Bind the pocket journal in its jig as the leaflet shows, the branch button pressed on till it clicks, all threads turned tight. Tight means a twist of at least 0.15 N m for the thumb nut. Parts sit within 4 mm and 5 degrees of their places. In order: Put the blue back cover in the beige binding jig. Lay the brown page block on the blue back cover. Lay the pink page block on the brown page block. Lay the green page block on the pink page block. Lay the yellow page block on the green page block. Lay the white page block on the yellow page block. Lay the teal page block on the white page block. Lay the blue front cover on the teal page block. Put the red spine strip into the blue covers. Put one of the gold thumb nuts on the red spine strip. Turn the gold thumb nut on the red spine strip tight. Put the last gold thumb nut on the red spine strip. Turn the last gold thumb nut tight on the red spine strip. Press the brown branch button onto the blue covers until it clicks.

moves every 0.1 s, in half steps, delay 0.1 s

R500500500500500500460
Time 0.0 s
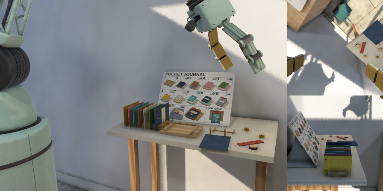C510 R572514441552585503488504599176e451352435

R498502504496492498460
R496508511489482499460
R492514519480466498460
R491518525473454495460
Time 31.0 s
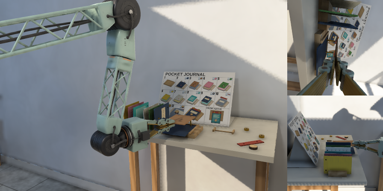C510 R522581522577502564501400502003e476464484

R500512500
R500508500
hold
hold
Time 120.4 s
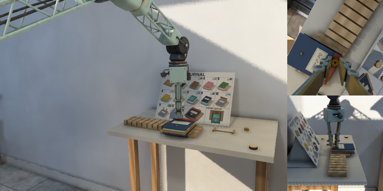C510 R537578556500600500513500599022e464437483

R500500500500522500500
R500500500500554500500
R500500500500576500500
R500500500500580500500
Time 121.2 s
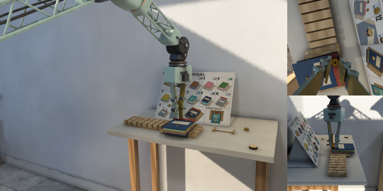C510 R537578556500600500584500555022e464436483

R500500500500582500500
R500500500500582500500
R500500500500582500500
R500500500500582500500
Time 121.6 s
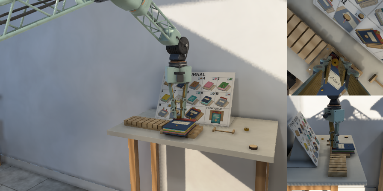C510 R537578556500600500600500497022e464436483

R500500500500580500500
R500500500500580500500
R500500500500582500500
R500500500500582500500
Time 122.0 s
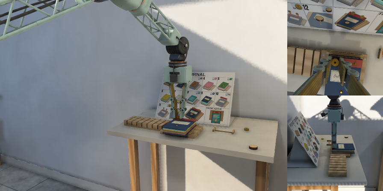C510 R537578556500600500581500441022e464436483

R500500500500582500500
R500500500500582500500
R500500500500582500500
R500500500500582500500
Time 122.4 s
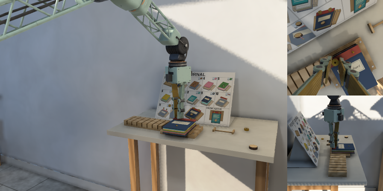C510 R537578556500600500533500406022e464436483

R500500500500582500500
R500500500500582500500
R500500500500582500500
R500500500500580500500
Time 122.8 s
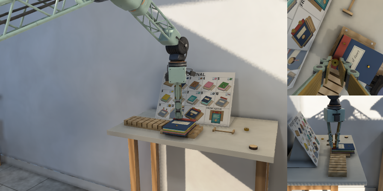C510 R537578556500600500473500404022e464436483

R500500500500580500500
R500500500500582500500
R500500500500582500500
R500500500500582500500
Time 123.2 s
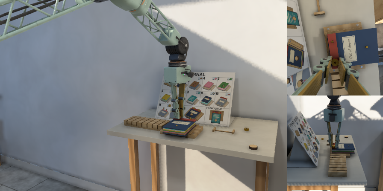C510 R537578556500600500424500435022e464436483

R500500500500582500500
R500500500500582500500
R500500500500582500500
R500500500500582500500
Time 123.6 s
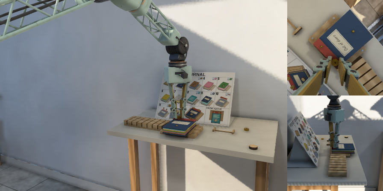C510 R537578556500600500400500490022e464436483

R500500500500582500500
R500500500500580500500
R500500500500554500500
R500500500500522500500
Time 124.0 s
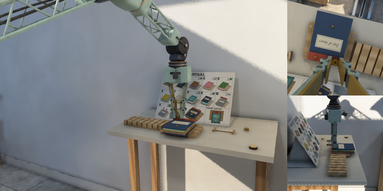C510 R537578556500600500412500547022e464437483

hold
hold
R500500500500500500510
R500500500500500500508
hold
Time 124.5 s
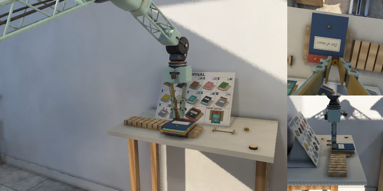C510 R537578556500600500414500550022e464437483

hold
R500500500500488500500
R500500500500456500500
R500500500500430500500
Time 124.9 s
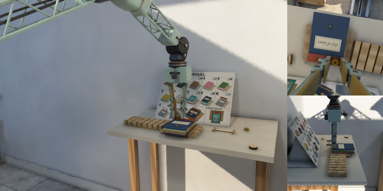C510 R537578556500600500410500544030e464437483

R500500500500418500500
R500500500500418500500
R500500500500418500500
R500500500500418500500
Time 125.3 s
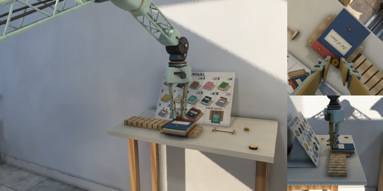C510 R537578556500600500401500487030e464436483

R500500500500418500500
R500500500500418500500
R500500500500418500500
R500500500500418500500
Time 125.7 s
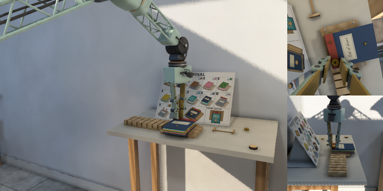C510 R537578556500600500426500432030e464436483

R500500500500420500500
R500500500500420500500
R500500500500418500500
R500500500498418501500
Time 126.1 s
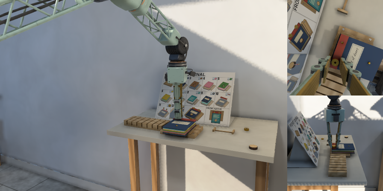C510 R537578556500600500477500403030e464436483

R500500500498418501500
R500500500500418500500
R500500500500418500500
R500500500500420500500
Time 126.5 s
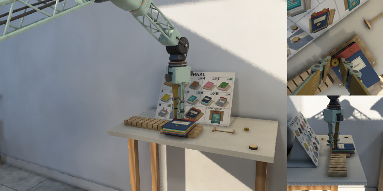C510 R537578556500600500537500407030e464436483

R500502500500420500500
R500500500500418500500
R500498500500418500500
R500500500500418500500
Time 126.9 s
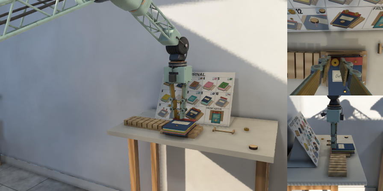C510 R537578556500600500587500451030e464436483

R500500500500418500500
R500500500500418500500
R500500500500418500500
R500500500500420500500
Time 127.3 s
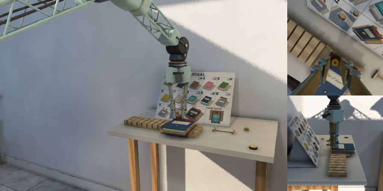C510 R537578556500600500600500502030e464436483

R500500500500420500500
R500500500500418500500
R500500500500418500500
R500500500500418500500
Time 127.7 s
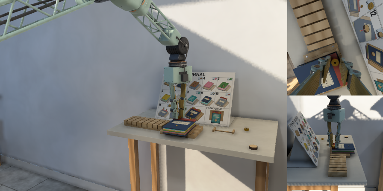C510 R537578556500600500581500558030e464436483

R500500500500418500500
R500500500500418500500
R500500500500420500500
R500500500500436500500
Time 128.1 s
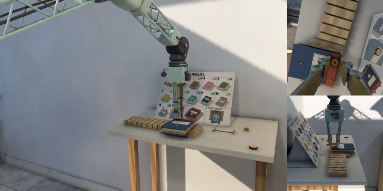C510 R537578556500600500534500594030e464437483

R500500500500468500500
hold
hold
R500500500500502500470
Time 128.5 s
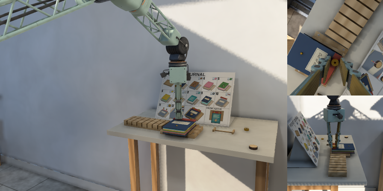C510 R537578556500600500513500599030e464437483

hold
hold
hold
hold
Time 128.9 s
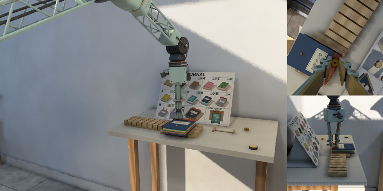C510 R537578556500600500513500599021e464437483

hold
R500500500500518500500
R500500500500550500500
R500500500500574500500
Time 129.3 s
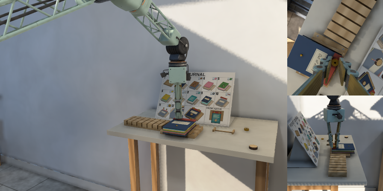C510 R537578556500600500523500597021e464437483

R500500500500582500500
R500500500500582500500
R500500500500582500500
R500500500500582500500
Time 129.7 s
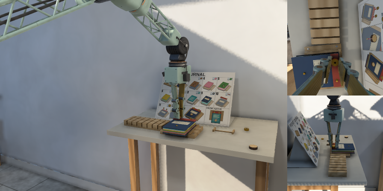C510 R537578556500600500574500568021e464437483

R500500500500580500500
R500500500500582500500
R500500500500582500500
R500500500500582500500
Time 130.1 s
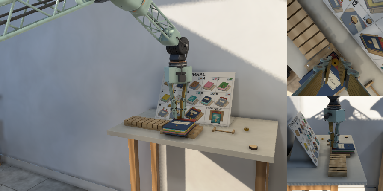C510 R537578556500600500599500514021e464437483

R500500500500580500500
R500500500500580500500
R500500500500582500500
R500500500500582500500
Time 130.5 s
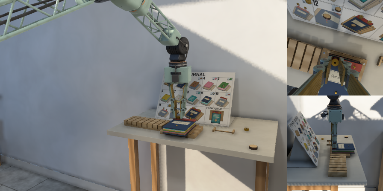C510 R537578556500600500590500456021e464437483

R500500500500582500500
R500500500500582500500
R500500500500582500500
R500500500500582500500
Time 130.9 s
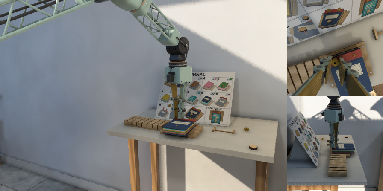C510 R537579556500600500548500412021e464436483

R500500500500582500500
R500500500500580500500
R500500500500580500500
R500500500500582500500
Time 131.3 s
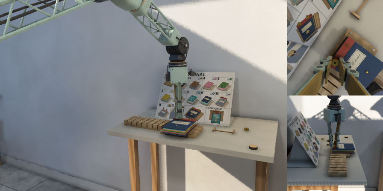C510 R537579556500600500490500400021e464436483

R500500500500582500500
R500500500500582500500
R500500500500582500500
R500500500500582500500
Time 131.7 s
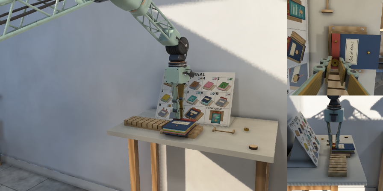C510 R537579556500600500435500424021e464436483

R500500500500582500500
R500500500500582500500
R500500500500582500500
R500500500500582500500
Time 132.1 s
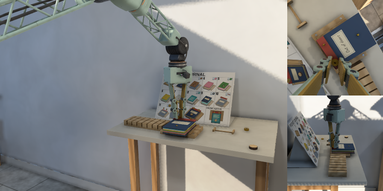C510 R537579556500600500403500474021e464436483

R500500500500580500500
R500500500500582500500
R500500500500580500500
R500500500500558500500
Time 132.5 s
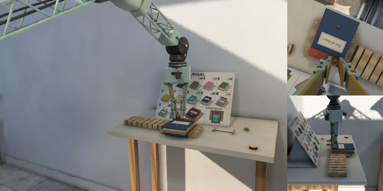C510 R537579556500600500406500534021e464437483

R500500500500526500500
hold
hold
R500500500500498500510
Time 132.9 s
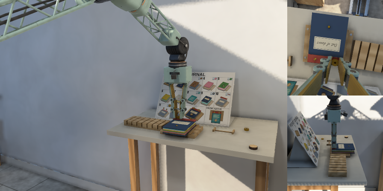C510 R537579556500600500414500551021e464437483

R500500500500500500509
hold
hold
R500500500500490500500
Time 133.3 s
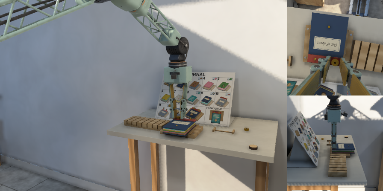C510 R537579556500600500414500551030e464437483

R500500500500458500500
R500500500500430500500
R500500500500420500500
R500500500500418500500
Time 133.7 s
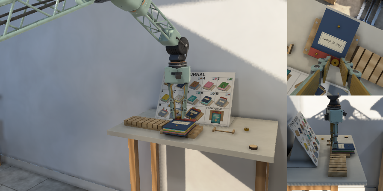C510 R537579556500600500402500518030e464437483

R500500500500418500500
R500500500500418500500
R500500500500418500500
R500500500500418500500
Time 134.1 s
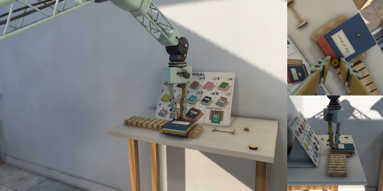C510 R537579556500600500412500452030e464436483

R500500500500418500500
R500500500500420500500
R500500500500418500500
R500500500500418500500
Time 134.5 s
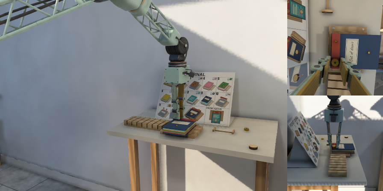C510 R537579556500600500448500415030e464436483

R500500500500418500500
R500500500498420501500
R500500500498418501500
R500500500500418500500
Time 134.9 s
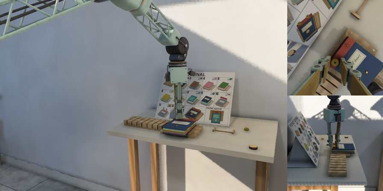C510 R537579556500600500506500400030e464436483

R500500500500418500500
R500500500500418500500
R500502500500418500500
R500500500500420500500
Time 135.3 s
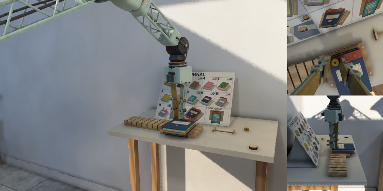C510 R537579556500600500562500422030e464437483

R500498500500420500500
R500500500500418500500
R500500500500418500500
R500500500500418500500
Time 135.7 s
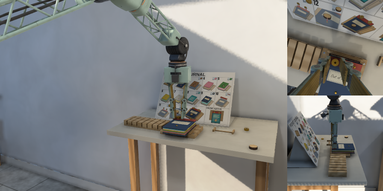C510 R537579556500600500596500470030e464436483

R500500500500418500500
R500500500500420500500
R500500500500420500500
R500500500500418500500
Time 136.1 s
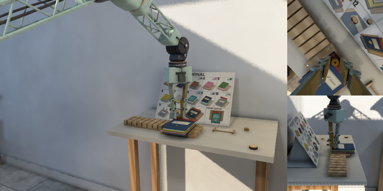C510 R537579556500600500596500529030e464436483

R500500500500418500500
R500500500500420500500
R500500500500418500500
R500500500500418500500
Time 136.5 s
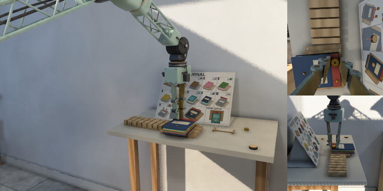C510 R537579556500600500562500579030e464437483

R500500500500418500500
R500500500500418500500
R500500500500420500500
R500500500500422500500
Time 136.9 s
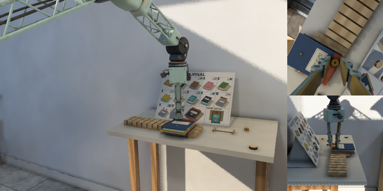C510 R537579556500600500506500600030e464437483

R500500500500446500500
R500500500500476500500
hold
R500500500500502500470
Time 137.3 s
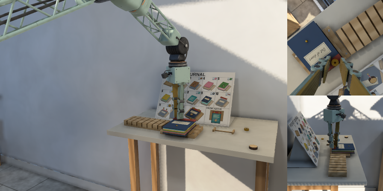C510 R537579556500600500473500596030e464437483

hold
hold
hold
R500500500500502500500
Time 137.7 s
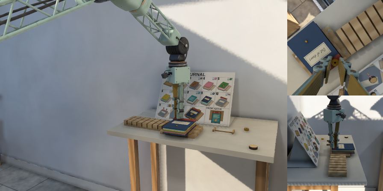C510 R537579556500600500474500597021e464437483

R500500500500526500500
R500500500500558500500
R500500500500578500500
R500500500500582500500
